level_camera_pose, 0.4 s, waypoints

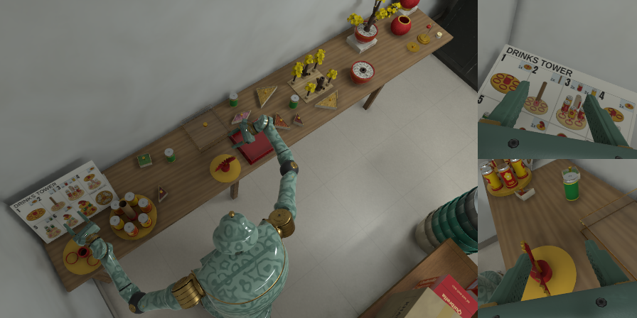R 27 1748 919, -81 54 -23, -27 1 96, 70. L -716 1683 453, -74 -9 67, 68 -11 73, 70. Base. Camera 1942, 3 91 42, 100 -4 0
R507937480419554477473501596070 L321921363426491567568489573070 B500500500

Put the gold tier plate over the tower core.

L321948346417531547547492588070
